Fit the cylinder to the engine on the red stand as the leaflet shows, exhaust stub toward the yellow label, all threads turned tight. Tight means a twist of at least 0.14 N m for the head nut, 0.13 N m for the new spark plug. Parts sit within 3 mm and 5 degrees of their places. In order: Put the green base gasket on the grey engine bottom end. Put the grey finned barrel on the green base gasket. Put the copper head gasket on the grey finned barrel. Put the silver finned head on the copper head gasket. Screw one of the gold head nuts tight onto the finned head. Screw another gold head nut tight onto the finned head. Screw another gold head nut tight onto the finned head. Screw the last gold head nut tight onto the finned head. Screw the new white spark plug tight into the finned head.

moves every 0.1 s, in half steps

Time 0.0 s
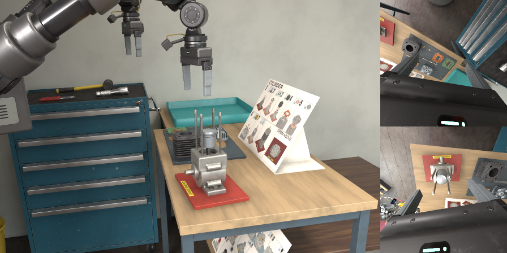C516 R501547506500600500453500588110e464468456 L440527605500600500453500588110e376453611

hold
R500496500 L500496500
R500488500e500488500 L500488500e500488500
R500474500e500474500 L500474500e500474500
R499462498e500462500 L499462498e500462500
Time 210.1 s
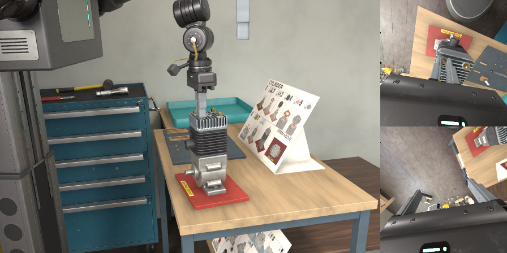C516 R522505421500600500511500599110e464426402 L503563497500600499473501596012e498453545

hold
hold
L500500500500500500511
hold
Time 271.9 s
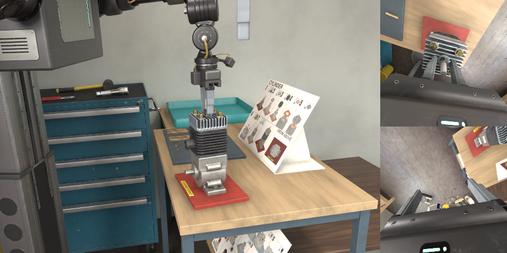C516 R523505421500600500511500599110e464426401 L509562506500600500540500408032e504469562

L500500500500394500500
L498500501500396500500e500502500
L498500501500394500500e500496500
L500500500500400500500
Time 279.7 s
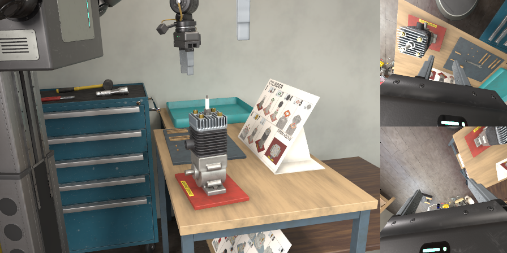C516 R523505421500600500511500599110e464426401 L494537532500600500464500593045e492428581

done
